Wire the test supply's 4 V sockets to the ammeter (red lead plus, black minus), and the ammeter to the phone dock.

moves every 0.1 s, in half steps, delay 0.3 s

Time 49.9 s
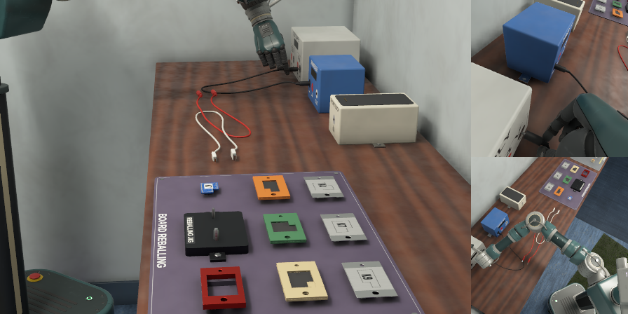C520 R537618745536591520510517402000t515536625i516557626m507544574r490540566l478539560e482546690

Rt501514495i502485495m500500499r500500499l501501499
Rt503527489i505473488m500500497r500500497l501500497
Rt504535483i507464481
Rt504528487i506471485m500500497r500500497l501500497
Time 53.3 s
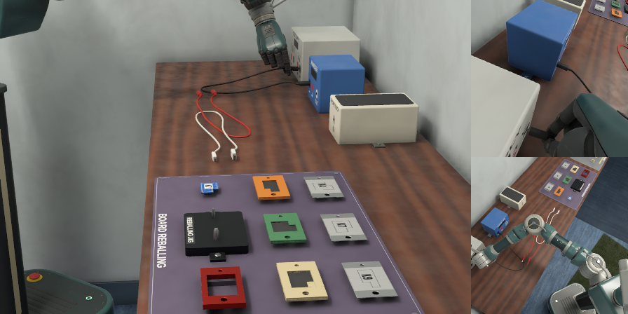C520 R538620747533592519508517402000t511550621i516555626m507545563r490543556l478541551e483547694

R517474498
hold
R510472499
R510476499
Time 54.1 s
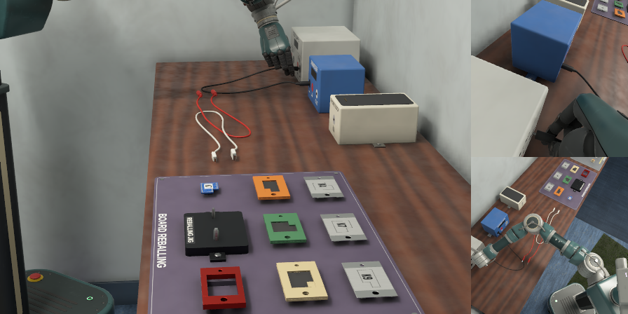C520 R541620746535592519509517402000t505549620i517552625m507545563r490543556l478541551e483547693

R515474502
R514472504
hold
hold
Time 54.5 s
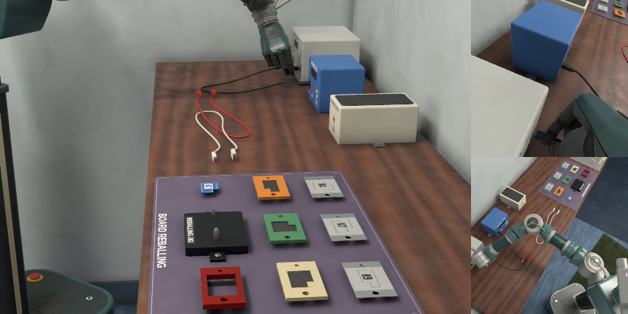C520 R541620746535592519509517402000t504550620i517552625m507545563r490543556l478541551e483547693

R513478502
R513480499
R513480496
R513478494
R513476494
R514474495
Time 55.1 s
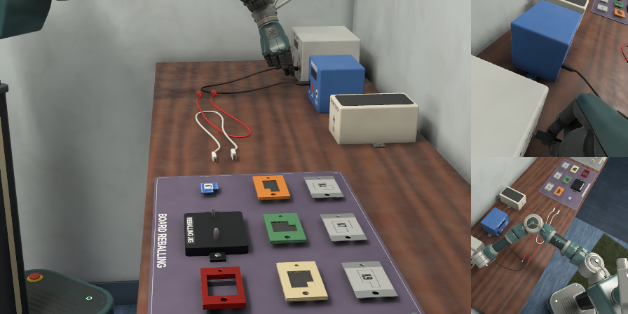C520 R541620746535592519509517402000t504550620i517552625m507545563r490543556l478541551e483547693

R514472498
R514470501
R514472501
R514476501
hold
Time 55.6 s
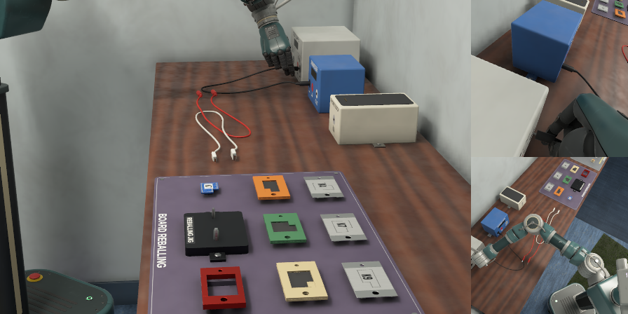C520 R541620746535592519509517402000t504550620i517552625m507545563r490543556l478541551e483547693

hold
R504490499t515525486i508466479m500500501
R496502498t513508496i504483491m500498504r500499502l500499501
R496502498t510488503i500505499m500499506r500498507l501498505
Rt509481504i498515502m500499506r500498506l501498508
Rt510479505i497518503
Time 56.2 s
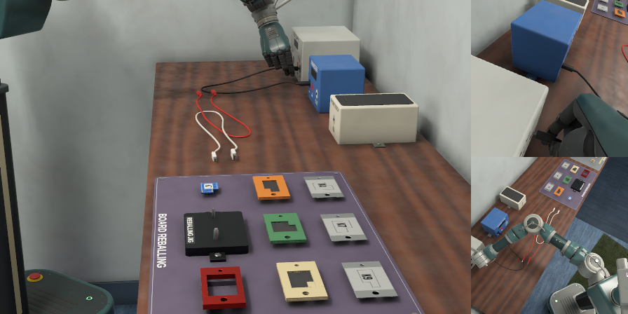C520 R540621746536591519509517402000t505549620i517550624m507545563r490543556l478541551e483547693

R496496498t507485503i498511502m500500502r500500502
R490484498t501495501m500500502r500500502
R485470498t499501500m500500502r500500502l500500501
R476460497m500500502r500500502
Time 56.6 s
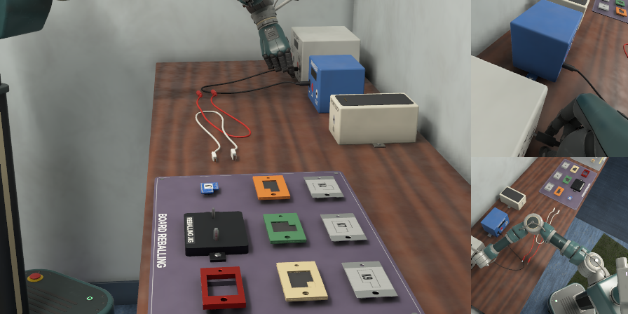C520 R541621746536591520509517402012t516528625i515565625m507544570r490541563l479539559e483547692

R472460496i500499500m499500502r500500502
R479476497m499500502
R490492498
Rm500500502
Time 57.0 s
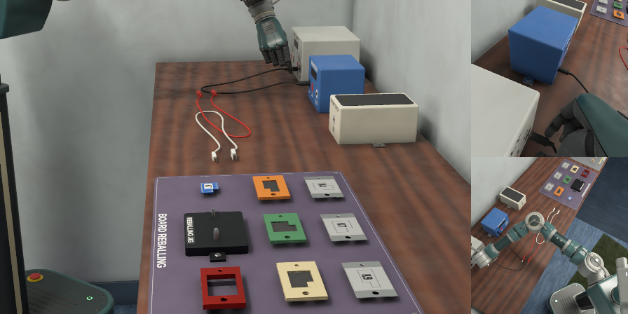C520 R537613746536591520510518402011t515529625i515565625m507544572r490540565l479539560e482545689

hold
R497502500
R497510497
R500518494
R500522494
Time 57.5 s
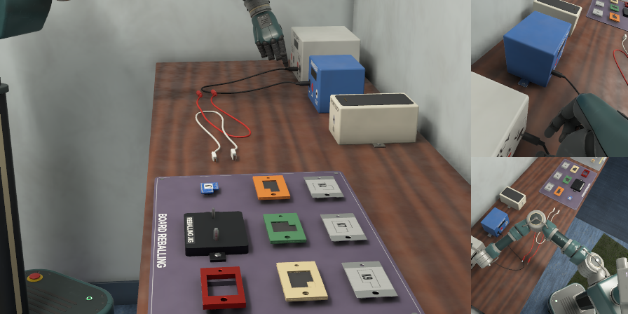C520 R536613746536591520510517402010t515529625i515564625m506544574r490540566l479539560e482545688

R500520497
R499510499
hold
R496500498
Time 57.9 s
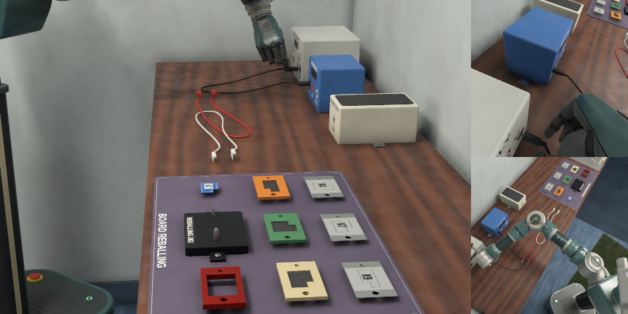C520 R537616745536591520510517402010t515529625i515564625m506544574r490540566l479539560e482546689

Rt500506500i501495500
hold
Ri501495500
Rt500505500i500495500
Rt500505500i500495500
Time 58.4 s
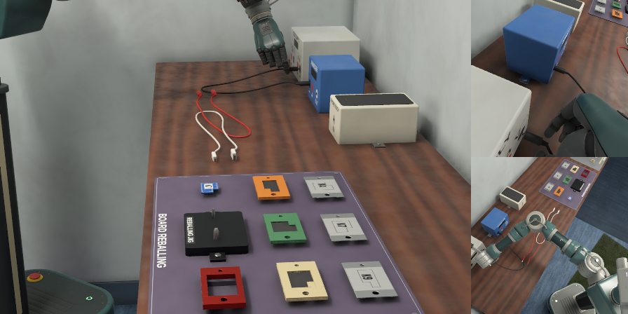C520 R537617745536591520510517402005t515533625i516561626m506544575r490540566l479539560e482546689

Rt500505500i500495500
Rt500505500
Rt500508497i501492497m500500499
Rt502520492i504480492m500500497r500500497l500500498
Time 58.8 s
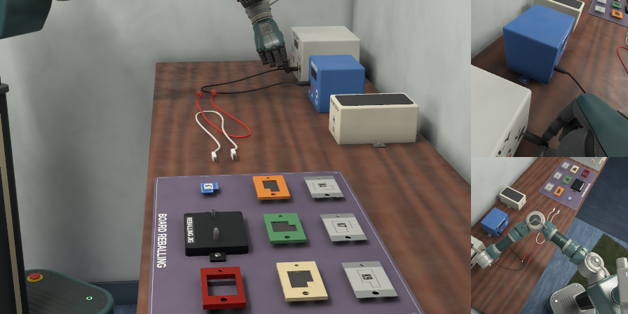C520 R537617745536591520510517402000t515537625i516557626m506544575r490540566l479539560e482546689

Rt503530486i506470485
Rt504533484i505466482m500500497r500500497l501500497
Rt503534483i502465481m500500497r500500497l501501497
Rt504534483m500500497r500500497
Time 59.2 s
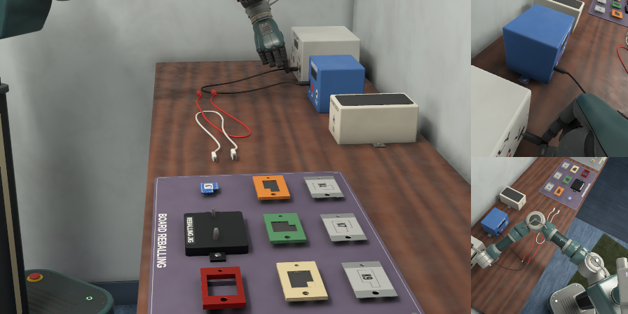C520 R536617745535592519509517402000t517540624i521555626m506544572r490540564l479539558e482547689

Rm500500497r500500497l500500498
Ri507466480m500500497r500500497l500500498
R499498501t506539478i509461475m500500497l500500498
R504496502t506540477i509459474m500500497r500501497l500501498
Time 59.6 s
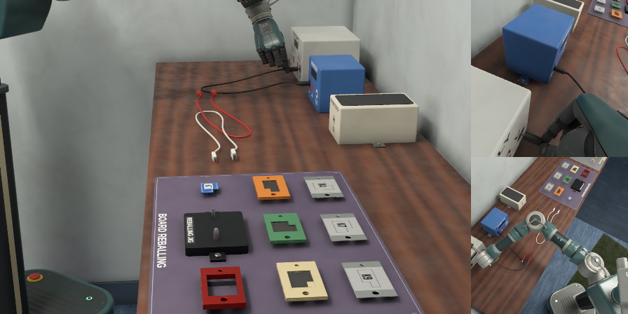C520 R537617745536591520509517402000t514540624i516555626m506544569r490540561l479540555e482546689

R508494503t507541476m500500497l500501498
R511494506
R514496506i509459473m500501498r499501499l500501499
R515500505t508535479i509461475l500501499
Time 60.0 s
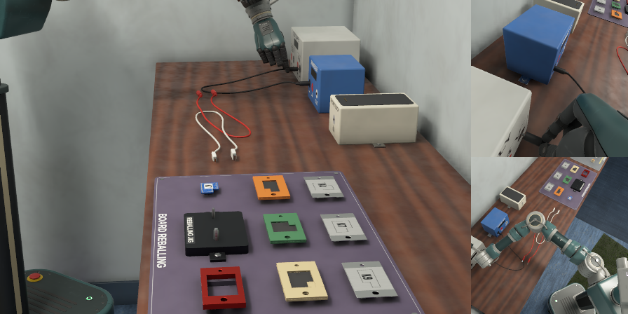C520 R537617745535592519509517402000t513540624i516554626m506544565r491541558l479540553e482546690

R513504502t510529483i508465478r499501499
R509502510t510517491i505477486r500501500
R504500502i503488492m500499501
Rt509516492i503487491
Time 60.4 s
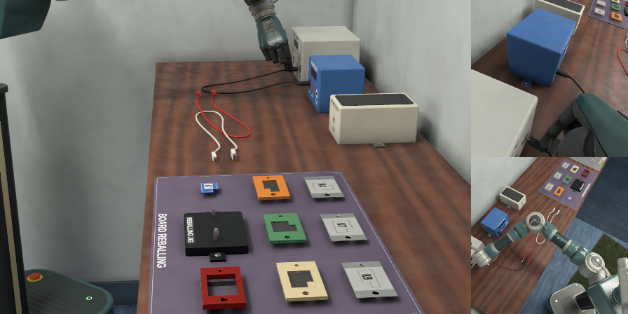C520 R540616745536591520509517402000t509556618i520536619m506546563r490542556l478542551e483546691

Rt509517491i503485489
Rt510518489i504484488
Rt510519489i504483488
Rt509515491i503488491r500500501l500499501
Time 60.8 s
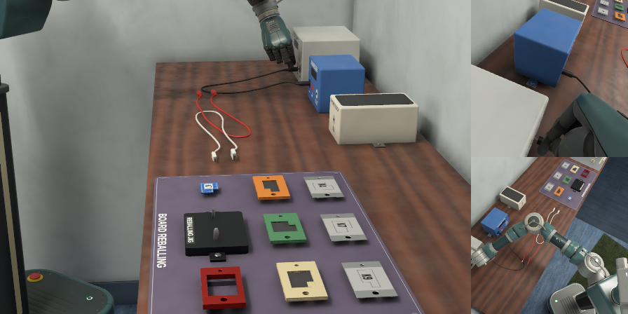C520 R542616746536591520510517402000t509557617i520535618m506546563r490543557l478542551e483546692

R497500500t507498500i500505501m500498504r500499502l501498502
Rt505478505i497524507m500498508r500498506l501498506
Rt504471507i497531508m500498510r500499504l500499504
Rt504472508l500499503
